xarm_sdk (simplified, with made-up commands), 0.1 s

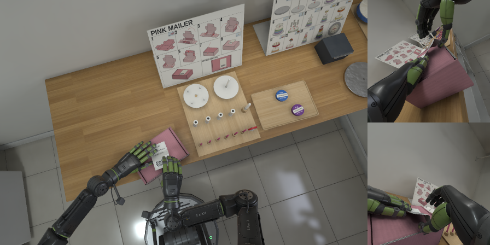R 449 -76 119, 82 -5 -58, 53 -33 78, 54, tips 15 4 124, 21 73 125, 4 74 125, -12 74 121, -28 76 109. L 496 27 22, 16 -36 -92, -35 85 -39, 30, tips 55 -104 74, 27 -143 97, 5 -154 101, -18 -144 97, -39 -123 85. Base. Camera 386 -141 1050, 22 -6 -97, -30 -95 0
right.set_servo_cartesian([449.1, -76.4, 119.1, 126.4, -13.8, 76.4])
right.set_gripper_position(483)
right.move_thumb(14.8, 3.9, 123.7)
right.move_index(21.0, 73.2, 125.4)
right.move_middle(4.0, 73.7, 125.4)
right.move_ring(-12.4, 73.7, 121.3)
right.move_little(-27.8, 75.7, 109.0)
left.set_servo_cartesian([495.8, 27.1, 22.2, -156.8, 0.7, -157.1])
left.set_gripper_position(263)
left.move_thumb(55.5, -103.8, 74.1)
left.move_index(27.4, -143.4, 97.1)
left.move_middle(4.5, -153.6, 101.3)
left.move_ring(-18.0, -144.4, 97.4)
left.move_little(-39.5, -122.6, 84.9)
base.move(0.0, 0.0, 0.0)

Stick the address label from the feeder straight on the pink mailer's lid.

right.set_servo_cartesian([450.0, -76.5, 118.5, 126.5, -13.8, 76.3])
right.set_gripper_position(361)
right.move_thumb(14.7, 18.5, 124.1)
right.move_index(21.0, 73.3, 125.3)
right.move_middle(3.6, 73.7, 125.3)
right.move_ring(-12.3, 73.3, 121.3)
right.move_little(-27.7, 75.3, 108.9)
left.set_servo_cartesian([495.0, 30.5, 13.8, -159.1, 0.0, -157.0])
left.set_gripper_position(134)
left.move_thumb(55.4, -103.8, 74.1)
left.move_index(26.6, -139.5, 100.4)
left.move_middle(2.1, -146.8, 108.2)
left.move_ring(-17.0, -139.6, 102.2)
base.move(0.1, 0.0, 0.0)
